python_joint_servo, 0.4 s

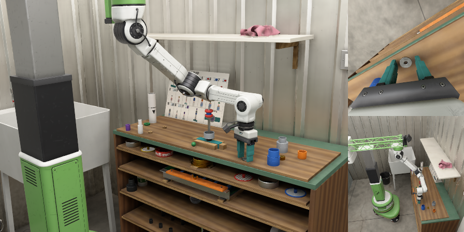R joints 14 46 82 77 -45 -87 -71, 550 -429 27, 0 0 -100, 32 95 0, 48. Torso joints 551. Base. Camera -723 -1224 607, 70 66 -26, 68 -73 -3
arm.servo_j([0.245, 0.798, 1.430, 1.344, -0.790, -1.512, -1.231])
arm.gripper.move(0.048)
torso.move(0.551)
base.move(0.000, 0.000, 0.000)

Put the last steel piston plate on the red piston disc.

arm.servo_j([0.247, 0.795, 1.429, 1.336, -0.786, -1.504, -1.227])
arm.gripper.move(0.008)
